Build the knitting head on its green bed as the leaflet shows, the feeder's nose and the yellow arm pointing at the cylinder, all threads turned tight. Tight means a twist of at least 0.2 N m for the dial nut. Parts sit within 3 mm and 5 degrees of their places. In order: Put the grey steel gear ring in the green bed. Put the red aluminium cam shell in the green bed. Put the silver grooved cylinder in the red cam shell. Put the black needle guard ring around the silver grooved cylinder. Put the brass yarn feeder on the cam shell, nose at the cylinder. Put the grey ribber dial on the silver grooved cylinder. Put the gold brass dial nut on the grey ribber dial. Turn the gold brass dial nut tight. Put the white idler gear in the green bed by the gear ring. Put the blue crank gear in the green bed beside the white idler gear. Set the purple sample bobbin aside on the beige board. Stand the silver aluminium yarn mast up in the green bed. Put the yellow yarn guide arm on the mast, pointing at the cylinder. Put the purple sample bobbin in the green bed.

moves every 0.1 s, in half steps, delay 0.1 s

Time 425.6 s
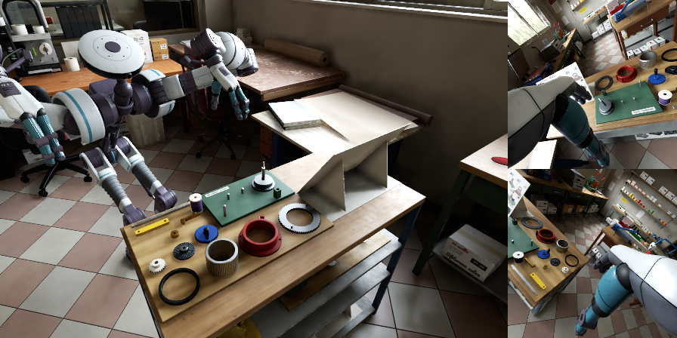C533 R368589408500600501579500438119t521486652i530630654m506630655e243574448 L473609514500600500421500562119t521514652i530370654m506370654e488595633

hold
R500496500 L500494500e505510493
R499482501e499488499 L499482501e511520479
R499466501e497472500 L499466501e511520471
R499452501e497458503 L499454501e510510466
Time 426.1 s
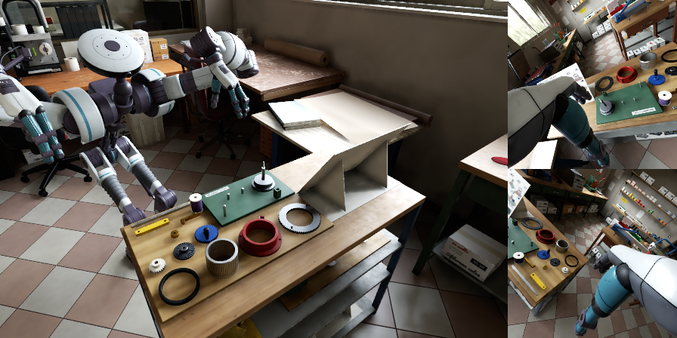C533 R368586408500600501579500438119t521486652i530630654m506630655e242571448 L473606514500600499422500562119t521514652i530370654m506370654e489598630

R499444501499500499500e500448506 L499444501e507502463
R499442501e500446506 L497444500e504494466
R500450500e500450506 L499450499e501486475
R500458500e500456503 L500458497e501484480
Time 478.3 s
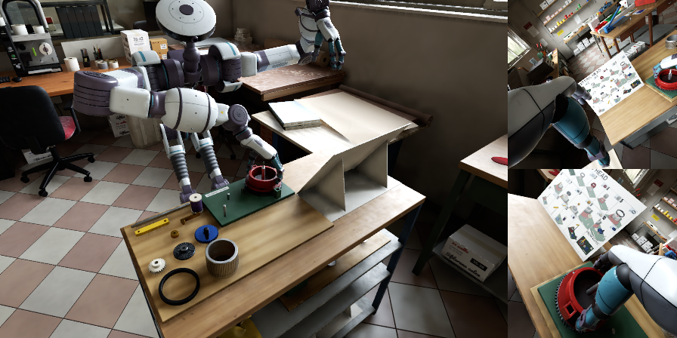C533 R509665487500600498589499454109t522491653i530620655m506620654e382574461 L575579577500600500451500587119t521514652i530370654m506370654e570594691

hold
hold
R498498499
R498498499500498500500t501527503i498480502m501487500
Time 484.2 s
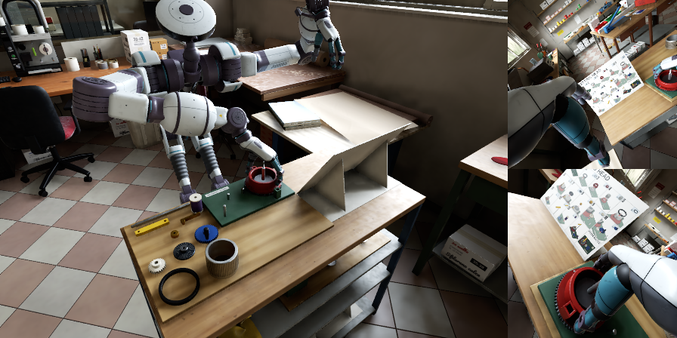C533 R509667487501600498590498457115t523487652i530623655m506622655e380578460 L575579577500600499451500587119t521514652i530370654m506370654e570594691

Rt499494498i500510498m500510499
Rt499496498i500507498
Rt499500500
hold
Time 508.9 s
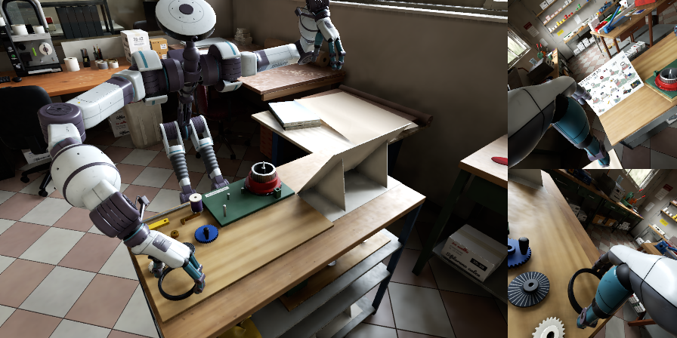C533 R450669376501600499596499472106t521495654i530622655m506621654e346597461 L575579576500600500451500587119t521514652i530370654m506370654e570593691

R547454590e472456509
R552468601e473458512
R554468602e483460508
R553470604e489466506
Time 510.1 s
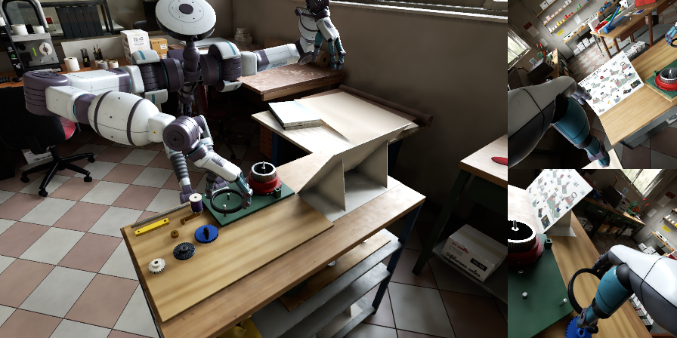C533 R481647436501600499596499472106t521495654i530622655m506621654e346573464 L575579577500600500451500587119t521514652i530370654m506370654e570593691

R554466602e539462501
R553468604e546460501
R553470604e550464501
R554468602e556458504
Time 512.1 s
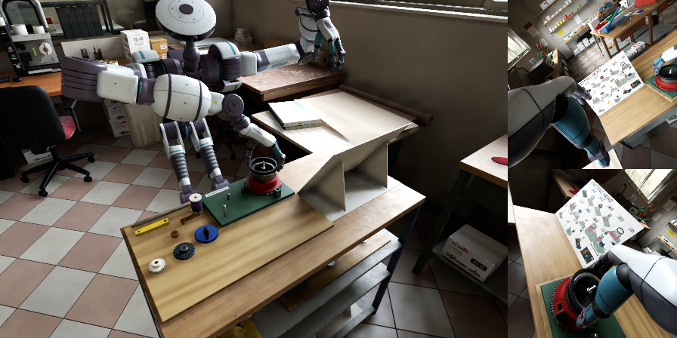C533 R507653487501600499596499472106t521495654i530622655m506621654e375565463 L575579577500600499451500587119t521514652i530370654m506370654e570593691

R500512500
R502510501
R500512500
R500514500
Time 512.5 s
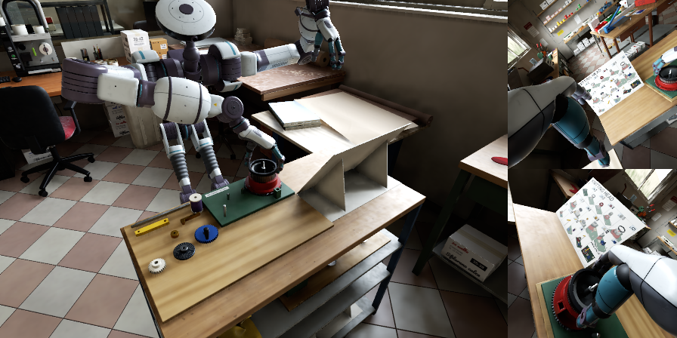C533 R508655487501600499596498472106t521496654i530622655m506621654e376566462 L575579577500600499451500587119t521514652i530370654m506370654e570593691

R498514499
R497512501
R499510502
R499512502
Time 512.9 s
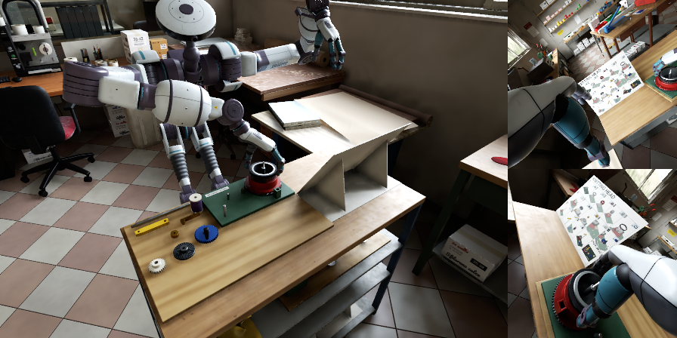C533 R508657487501600499596498472106t521496654i530623655m506622654e376568462 L575579577500600499451500587119t521514652i530370654m506370654e570593691

R499512502t501506501i499494502
R497512501e504504500
R499512502e504500500
R499512502
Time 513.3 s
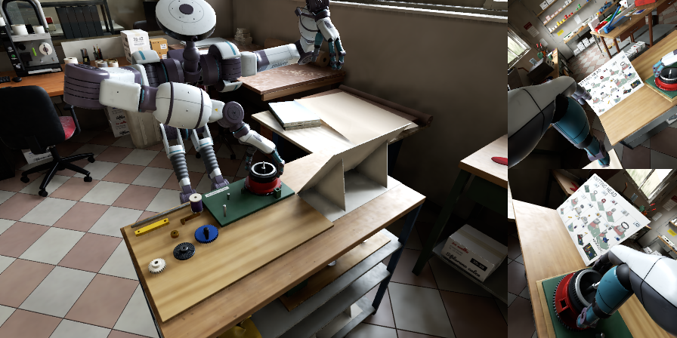C533 R508660487501600499596498472106t521496654i530623655m506622654e377569462 L575579577500600499451500587119t521514652i530370654m506370654e570593691

R499512502
R497512501
R497514501
R500498500
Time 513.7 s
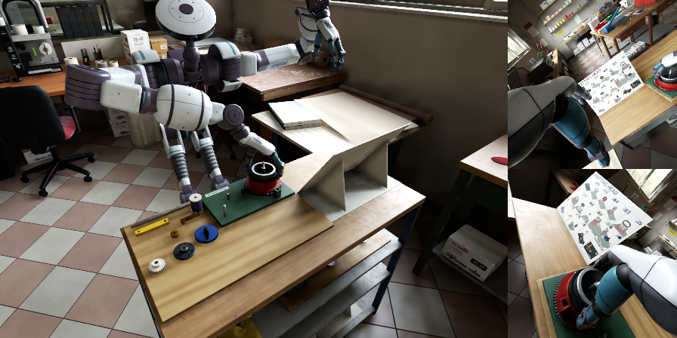C533 R508661487501600499596498472106t521496654i529623655m506622654e377570461 L575579577500600499451500587119t521514652i530370654m506370654e570593692

hold
R500498500
hold
hold
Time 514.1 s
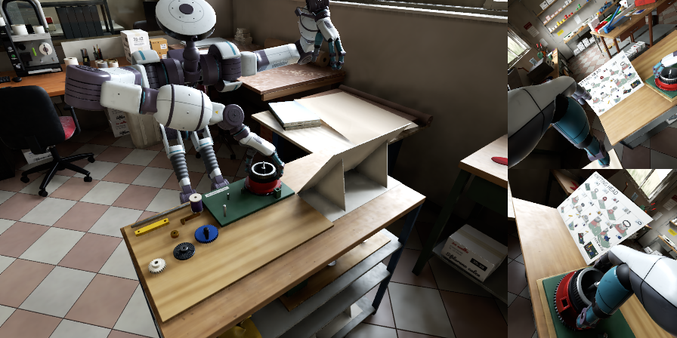C533 R508661487501600499596499472106t521495654i529622655m506621654e377570461 L575579577500600499451500587119t521514652i530370654m506370654e570593692

hold
Rt500506501i500495501
R497500501t500502500i500498500m500499500
Rt500499500i500501500m500501500
hold
Rt500499500m500501500
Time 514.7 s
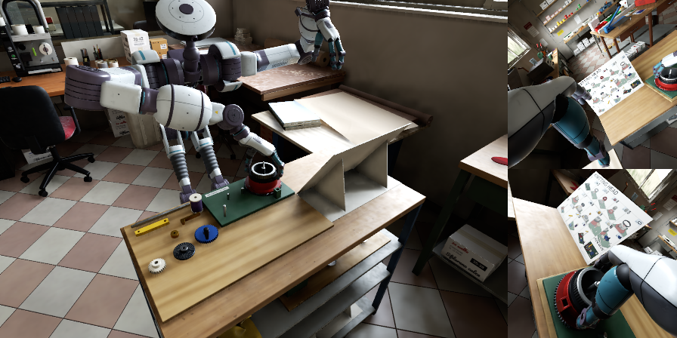C533 R507661487501600499596499472109t521494654i529625655m506623654e377570461 L575579577500600499451500587119t521514652i530370654m506370654e570593692

Rt500499500i499500500
Rt500497500i500502500m500502500
Rt500494499i500506498m500508500
Rt500494498i501506497
Rt500496499i501504498m500504500
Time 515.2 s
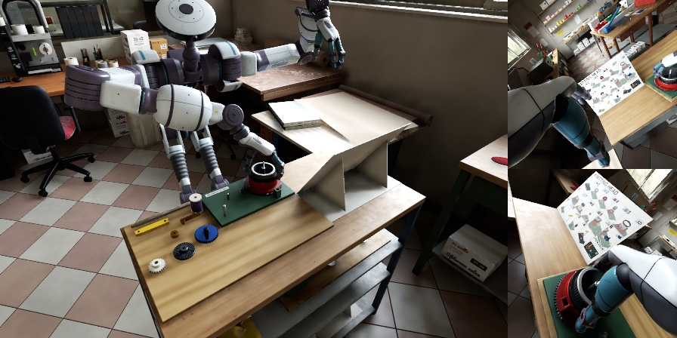C533 R507661487501600499596499472119t521488652i529627654m505630654e377570461 L575579577500600499451500587119t521514652i530370654m506370654e570593692

hold
Ri500503499
R500498500i500505498
R500480500
R500460500i500503499
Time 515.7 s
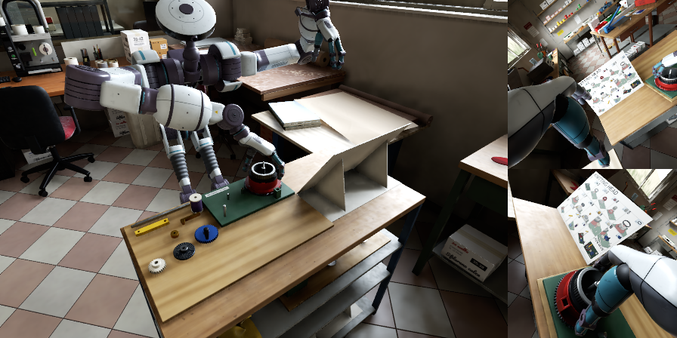C533 R507660487501600499596499472119t521487652i530627654m505631654e376569461 L575579577500600500451500587119t521514652i530370654m506370654e570593692

R499446502e491466509
R499448502e493466510
R500462500e494472508
Re498490504
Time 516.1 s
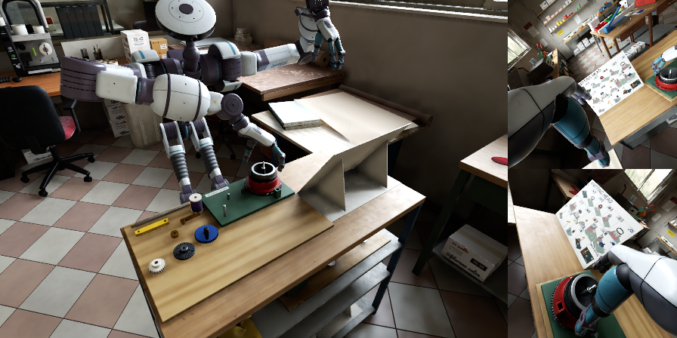C533 R507650487501600499596498472119t521487652i530628654m505631654e375563463 L575579577500600499451500587119t521514652i530370654m506370654e570593692

hold
hold
hold
Ri499502499m500493500
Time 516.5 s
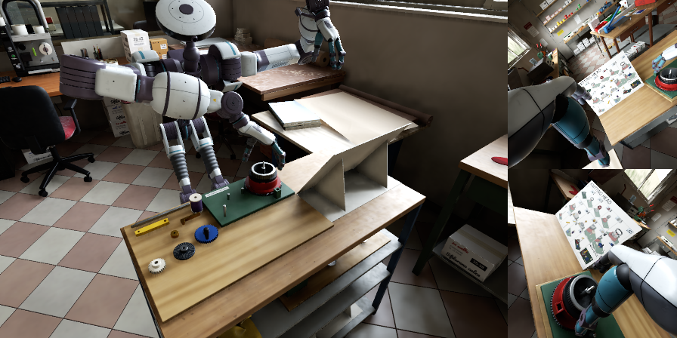C533 R507650487501600499596499472119t521487652i530628654m505631654e375563463 L575579577500600500451500587119t521514652i530370654m506370654e570593691

Ri496502499m500466495
Ri494502499m501436471
Ri494502499m503439449
Rm504464448
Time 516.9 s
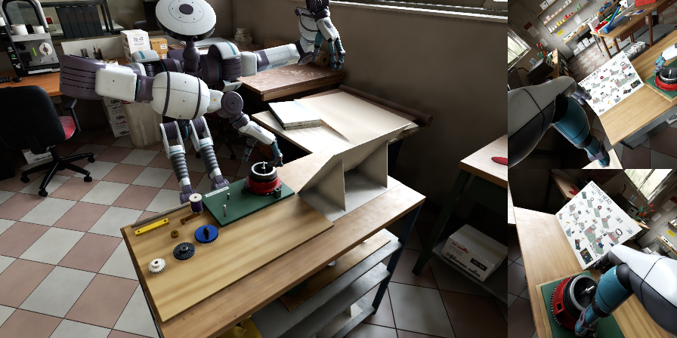C533 R507650487501600499596499472091t521487652i524630653m507566624e375563463 L575579577500600499451500587119t521514652i530370654m506370654e570593691

Ri498500500
hold
Rm500499497
R500498500t500501500i499499500
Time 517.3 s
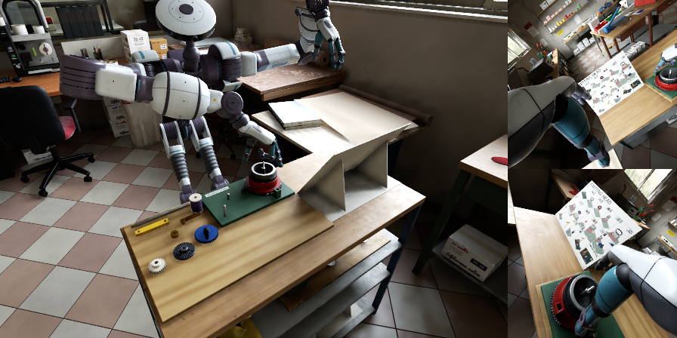C533 R507650487501600499596499472085t521487652i522629653m509555594e375563463 L575579577500600499451500587119t521514652i530370654m506370654e570593691

R495480496t500504501i499496501
R487464490503502499500t500507501i500493502
R459476470511510496500t500509501i500491501e437500502
R429506449519518493500t500510501i500490501e400528498
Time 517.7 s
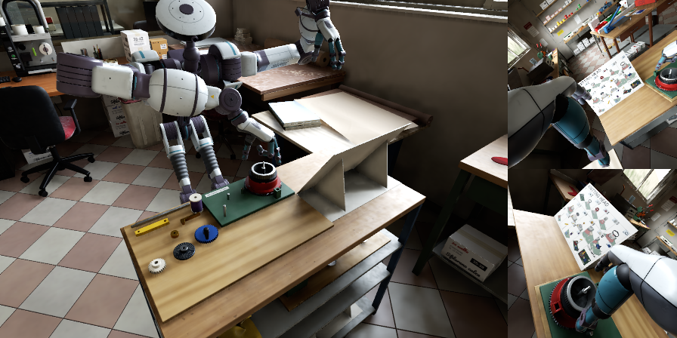C533 R504645485502600502595498470073t521494653i521621655m509554593e369562464 L575580577500600499451500587119t521514652i530370654m506370654e570593691

R408526433525522489500t500510500i500490500e377548500
R404532431526524488500t500511500i500490500e371554507
R404532431525524489500t500510500i500489500e372556514
R407534435523524489500t500508498i500490494e380554522
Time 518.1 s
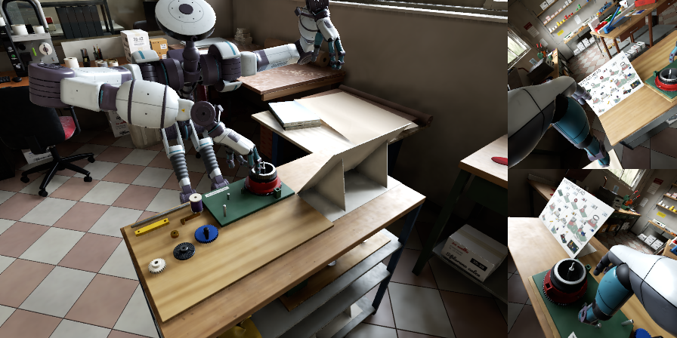C533 R485651472512598518589498454053t521507654i521608655m509554593e343572465 L575579576500600499451500587119t521514652i530370654m506370654e570593692

R407532435524524487500t500509493i501490489e383552530
R404534436522524486500t502510486i503491484e384554537
R403532433522524486500t503510482i503491486e390552542
R402536435521522483500t502507487i502491492e397550547
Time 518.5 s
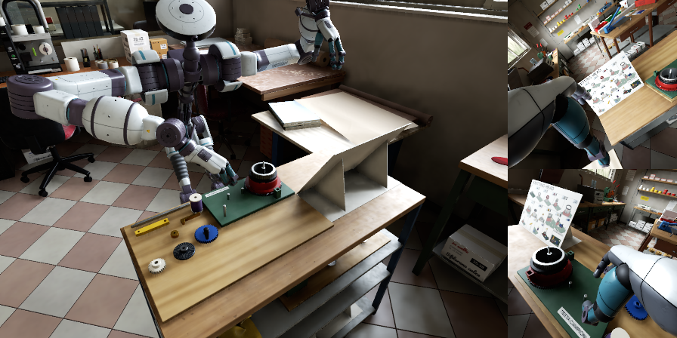C533 R467657460525592530579498439032t524521640i524593638m509554593e320583472 L575580577500600499451500587119t521514652i530370654m506370654e570593692

R405532434519522482500t500507493i501491497
R404534436519524482500t500508498i501495500
R405534439519524482500t500509500i501495500
R403534438518524480500i500496500
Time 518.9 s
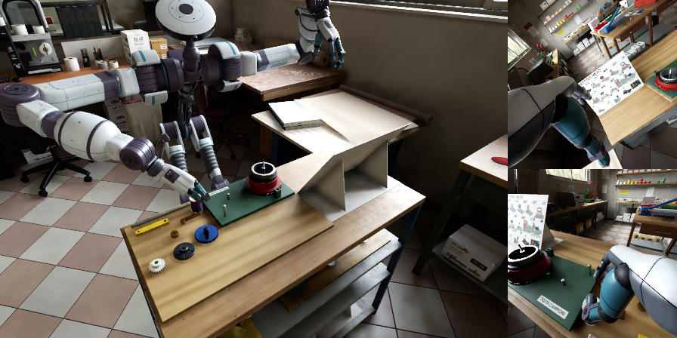C533 R448663447542583536568497427018t524531633i526584635m509554593e301593483 L575579577500600499451501587119t521514652i530370654m506370654e570593692

R403536438516524479500t500502500e433534555
R407536439516524479500i500498500
R432542456511518485500t500501500
R460550473506510492500t500499500
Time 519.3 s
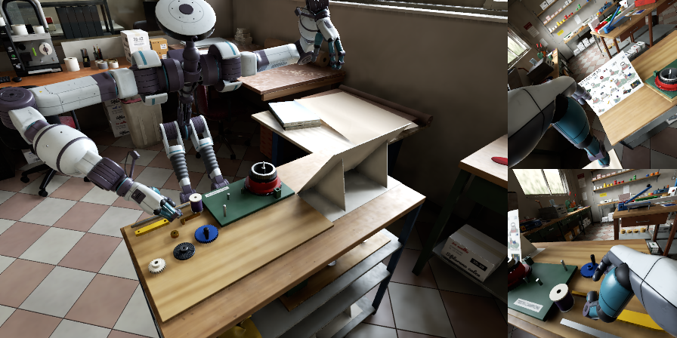C533 R430670435559572537555497417014t524533633i526581635m509554593e290600493 L575579577500600499451501587119t521514652i530370654m506370654e570593691

R485536489502504496500t500502499i500497499m500500498
Rt500502500i500499500m500500499
R500502500t500502500i500499500
R499500502500500500500i500501500m500500501
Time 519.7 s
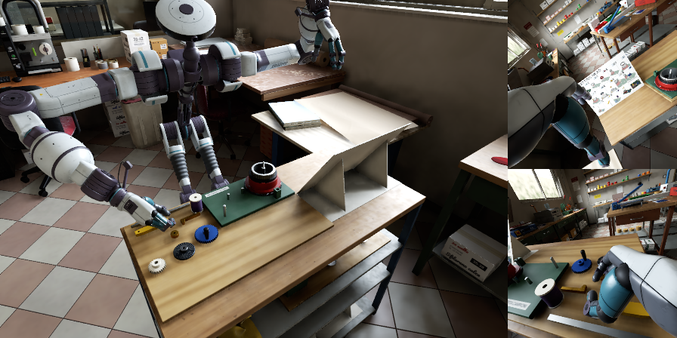C533 R429675434560571536554497416011t524535633i526579635m509554592e290602493 L575579577500600499451500587119t521514652i530370654m506370654e570593691

Ri500501500
hold
R504500500
R522502510
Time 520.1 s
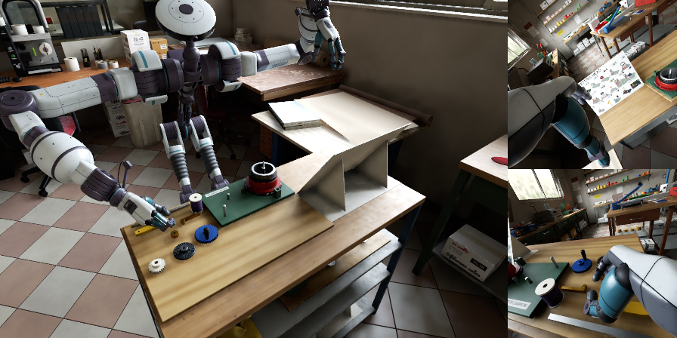C533 R429675434561571536554497416011t524536633i526580635m509554593e290602493 L575579577500600499451500587119t521514652i530370654m506370654e570593691

R543502522500498500500
R560510532e532486469
R564518534500498500500e542482462
R544526525
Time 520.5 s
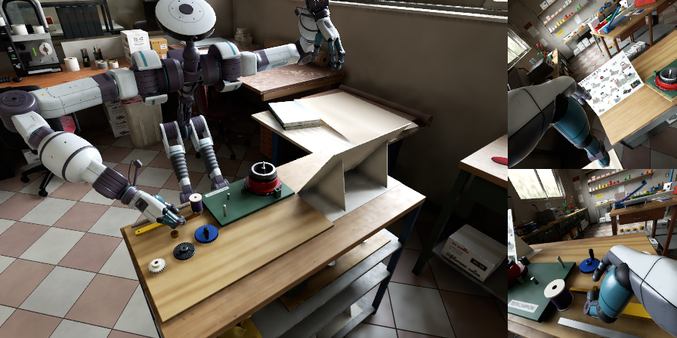C533 R439677439560571537555497416011t524536633i526580635m509554593e296600488 L575579577500600500451500587119t521514652i530370654m506370654e570593691

R517534510
R501526503
hold
hold
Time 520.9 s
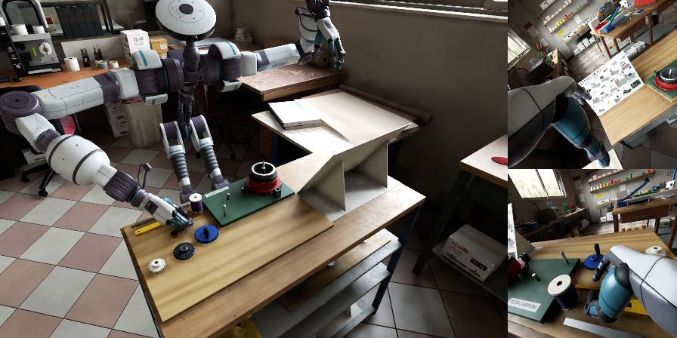C533 R441682441560571537555497416011t524536633i526580635m509554593e298601486 L575579577500600499451500587119t521514652i530370654m506370654e570593691

hold
hold
hold
R498500499
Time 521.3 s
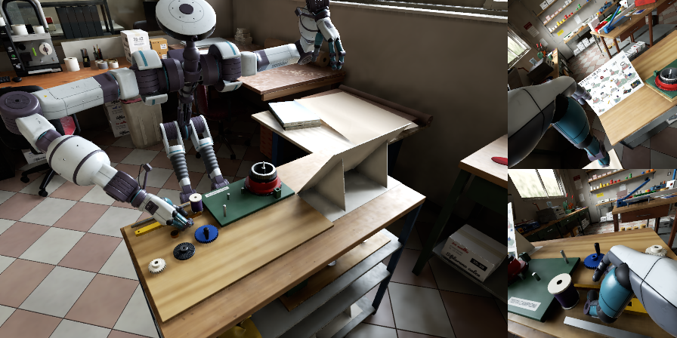C533 R442682441560571537555497416011t524536633i526580635m509554593e298601486 L575579577500600499451500587119t521514652i530370654m506370654e570593692

hold
hold
R501502498
hold
R500502500
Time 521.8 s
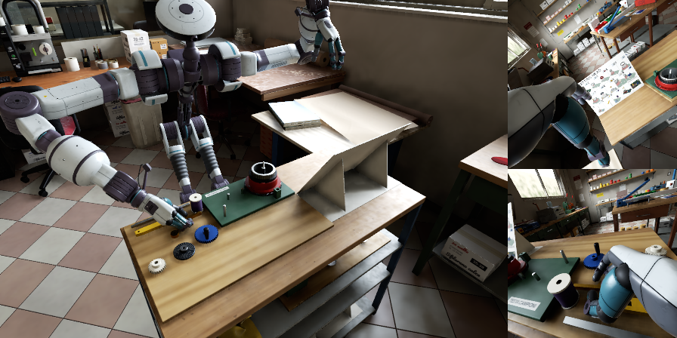C533 R441682441560571537555497416011t524536633i526580635m509554593e298601485 L575579577500600499451500587119t521514652i530370654m506370654e570593692

R500502500t500503500i500497500
Rt500505500i500495500
hold
Ri501495500
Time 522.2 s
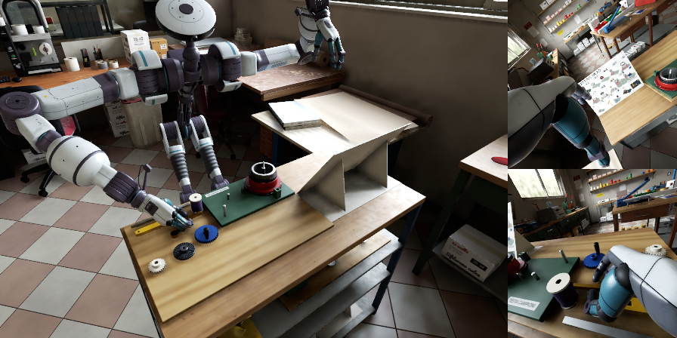C533 R441682441560571537555497416006t524539633i526577635m509554593e298601485 L575579577500600499451500587119t521514652i530370654m506370654e570593692

Rt500502500i501495500
Ri501495500
Rt499503500i500495500
Rt499504500i500495500
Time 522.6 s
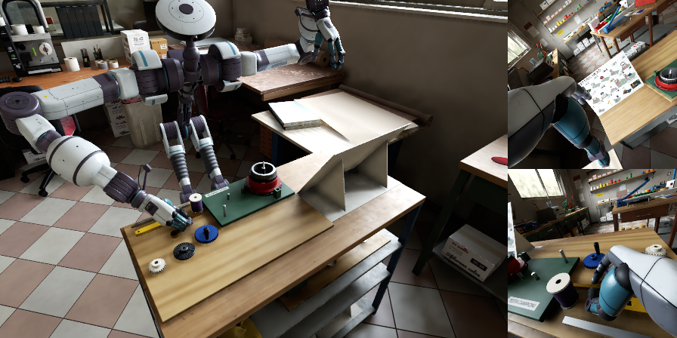C533 R441682441560571537555497416001t525542633i527571635m509554593e298601485 L575579577500600499451500587119t521514652i530370654m506370654e570593692

Rt500504500i501495500
Rt500500499i500499499
Rt501503498i501497498m500500498
Rt501505497i501495497m500499496
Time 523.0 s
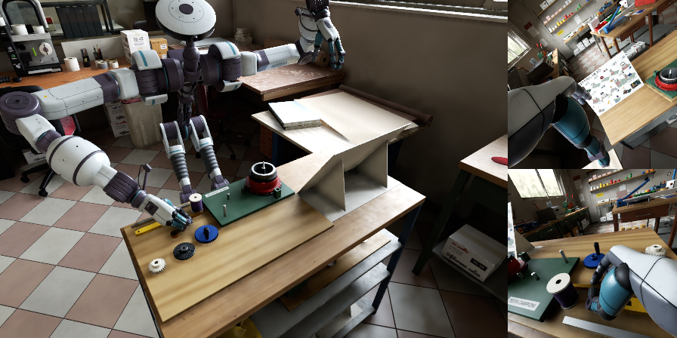C533 R441682441560571537555497416000t524543633i527568636m509554593e298601485 L575579577500600499451500587119t521514652i530370654m506370654e570593692

Rt500503499i500498499
R500502500t500504499i500497499m500500496
Rm500500496
Rm500500496
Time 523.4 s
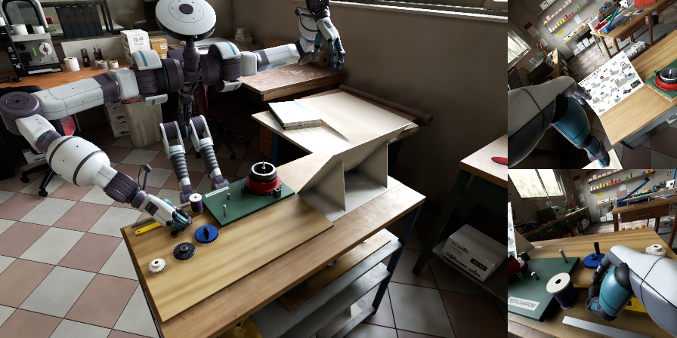C533 R442682441560571537555497416000t524544633i527568635m509554588e298601485 L575579577500600499451500587119t521514652i530370654m506370654e570593692

Ri501496498m500500496
Rt500505498i501495497m500500496
Rt501506498i501494497m500500496
Rt501507497
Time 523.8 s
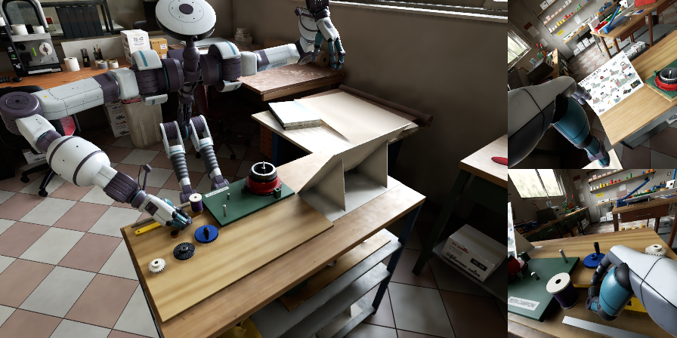C533 R441682441560571537555497416000t524544633i528568635m509554582e298601485 L575579577500600499451500587119t521514652i530370654m506370654e570593692

Ri502493497m500501498
Rt501508497i502492496m500501498
Ri501492496m500502498
hold
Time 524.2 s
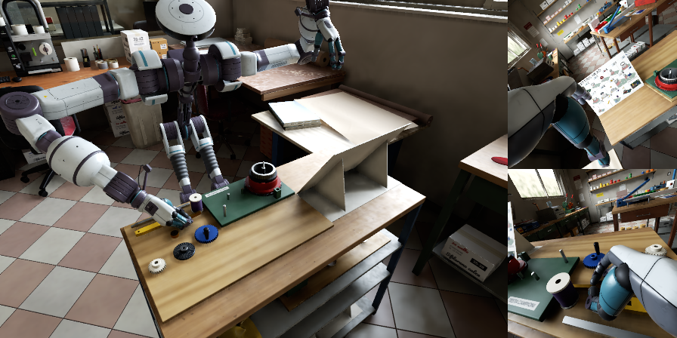C533 R441682441560571537555497416000t525544633i529567635m509555579e298601485 L575579577500600499451500587119t521514652i530370654m506370654e570593692

hold
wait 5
R501486494
R503472488
R505460485
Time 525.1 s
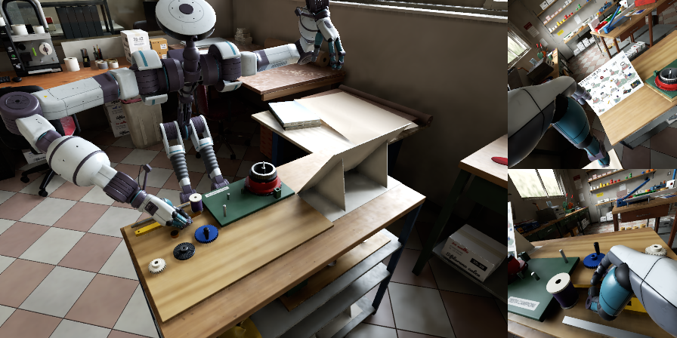C533 R442681440560571537555497416000t524544633i527567635m509556578e298601486 L575579577500600499451500587119t521514652i530370654m506370654e570593692

R505460485t501506498i501495497
R504452486t501507497i501494496
R505448494i501493496
R516452509497500507500t502508496i502492495e504462495
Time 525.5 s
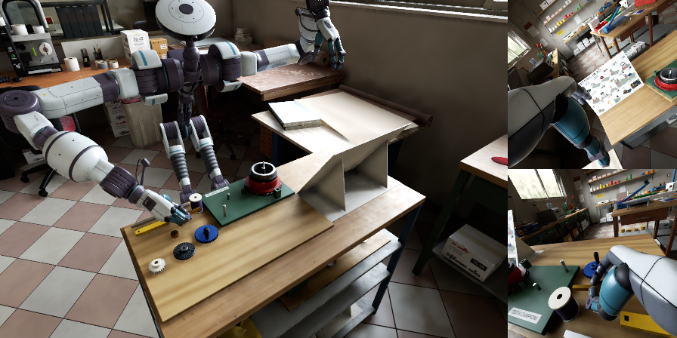C533 R442672437560571537555497416000t524544633i527568635m509556578e297599486 L575579577500600499451500587119t521514652i530370654m506370654e570593692

R526462525491500514500i502492496e515446487
R536464536487500518500e523454484
R540470543484500521500e523472484
R544476547482500525500e528488478
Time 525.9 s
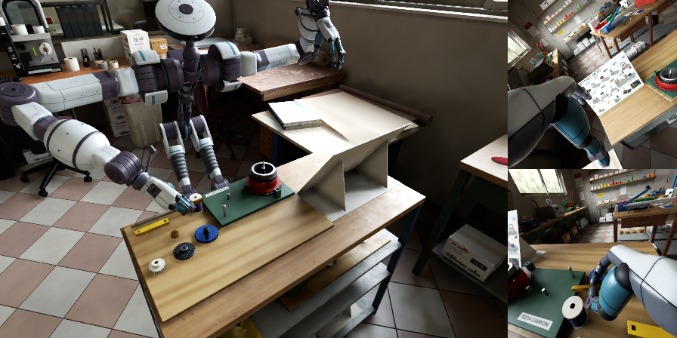C533 R447664442553578532555497416000t524544633i529567635m509556578e301590484 L575579577500600499451500587119t521514652i530370654m506370654e570593691

R549476551481502527500e545484470
R555472556478502529500e560472461
R559470563477502531500e576458456
R563470564477502531500e593454451
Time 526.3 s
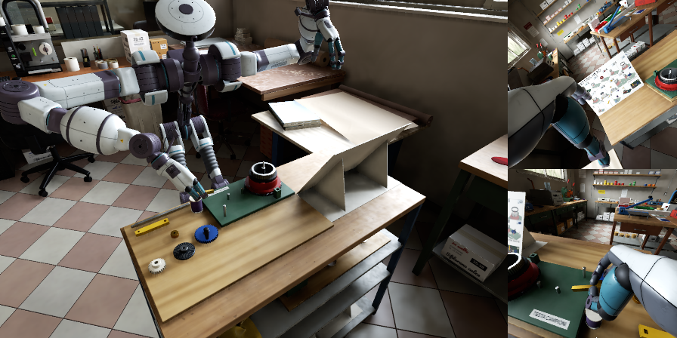C533 R457660452537591520555496416000t524544633i529567635m509556578e312585477 L575579577500600500451500587119t521514652i530370654m506370654e570593691

R560474565477502531500e609448451
R560474565477500531500e627434455
R560476565478500534500
R561474563478502534500
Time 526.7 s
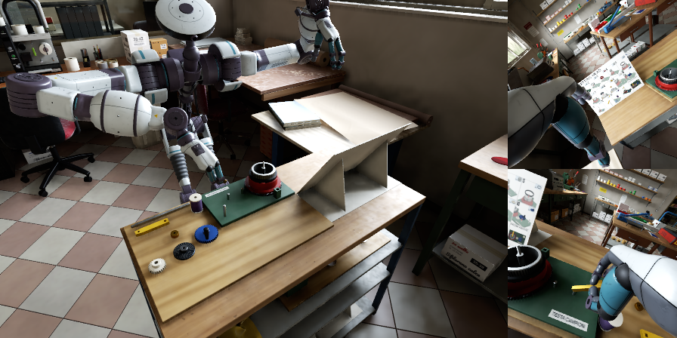C533 R468655464517598504555494416000t524544633i529567635m509556578e336573467 L575579577500600500451500587119t521514652i530370654m506370654e570593691

R562474566478502534500e662426478
R559476567478500534500e673422494
R559478567476500533500e677422507
R560478565476502533500e680432519
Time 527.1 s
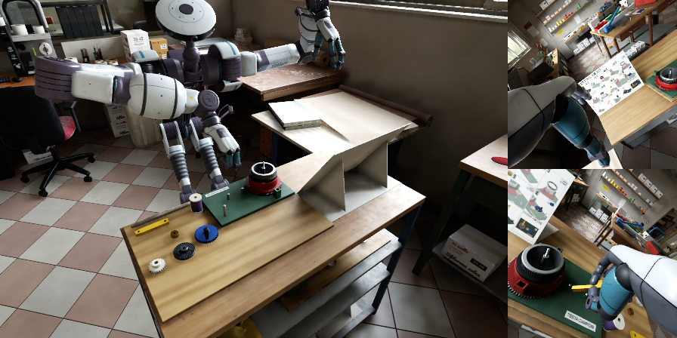C533 R479650476495599488555493417000t524544633i529567635m509556578e368559465 L575579577500600500451500587119t521514652i530370654m506370654e570593691

R560478565477502536500e679440532
R560478565477502536500e675446545
R559480567478502534500e667450557
R560482565478502534500e662456568
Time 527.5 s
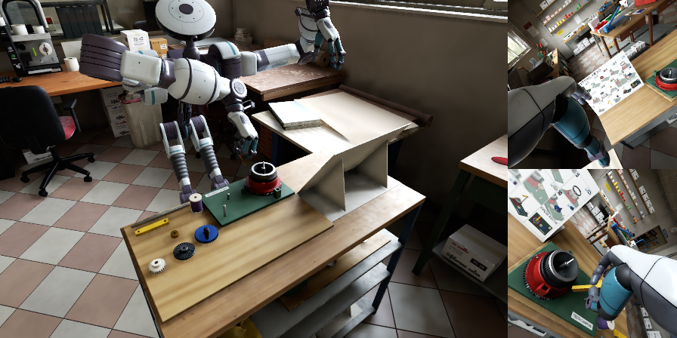C533 R490645488474592472556491417000t524544633i529567635m509556578e403548473 L575579577500600500451500587119t521514652i530370654m506370654e570593691

R551498557478502534500e651474570
R541518545478500534500e638494568
R527544528479500530500e615514555
R514558513482500525500
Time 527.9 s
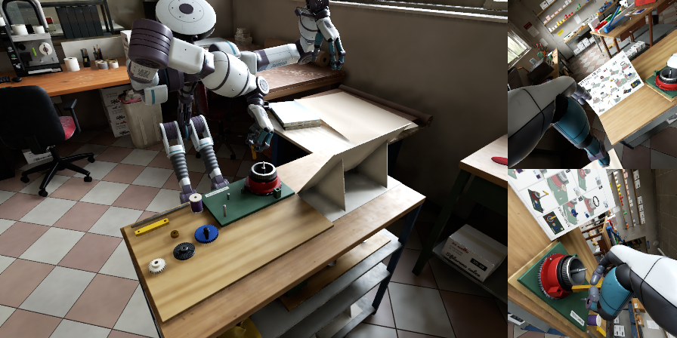C533 R499645498453578459557491418000t524544633i529567635m509556578e431546486 L575579577500600500451500587119t521514652i530370654m506370654e570593691

R503546503488500516500
R500522500
hold
hold
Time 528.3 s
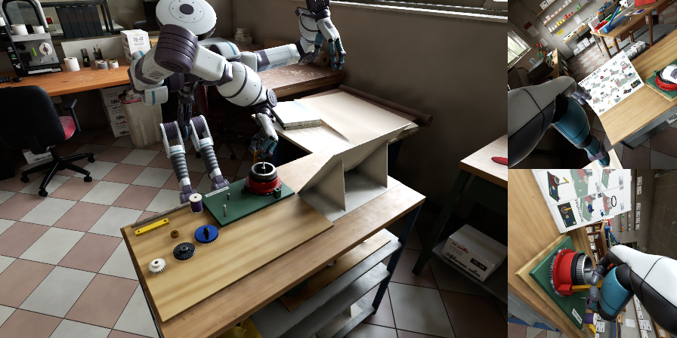C533 R500652499446570454558491419000t524544633i529567635m509556578e439549489 L575579577500600500451500587119t521514652i530370654m506370654e570593691

hold
R498500499494502499500e504512495
R494502499487504499500e510530492
R489506499480504500500e515546487
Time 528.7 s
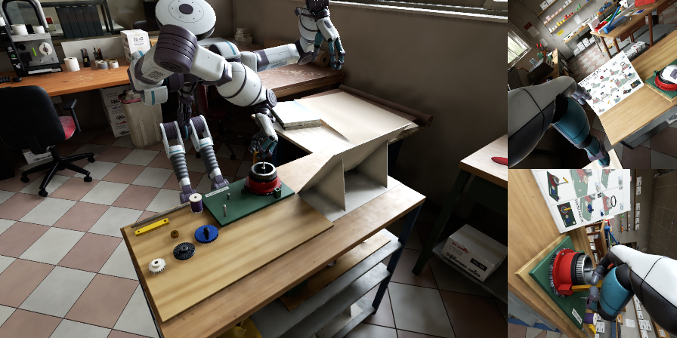C533 R499652499446569452557489419000t524544633i529567635m509556578e439552488 L575579577500600499451500587119t521514652i530370654m506370654e570593692

R490508498478504501500e520552490
R492506498482504501500e518538495
R496506500t503508497
R497506501
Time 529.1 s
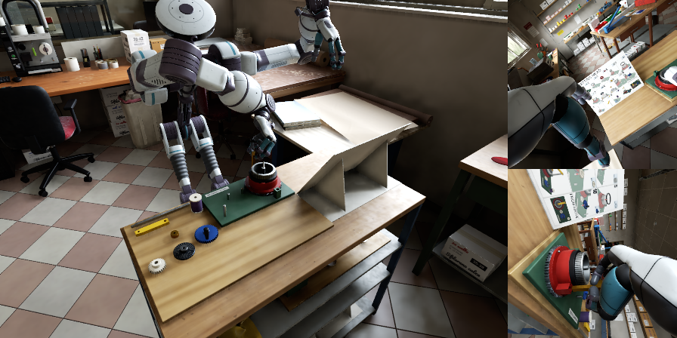C533 R498653498445563446555478419000t524544633i529567635m509556578e442560486 L575579577500600499451500587119t521514652i530370654m506370654e570593692

R500504500
R500500500
hold
hold
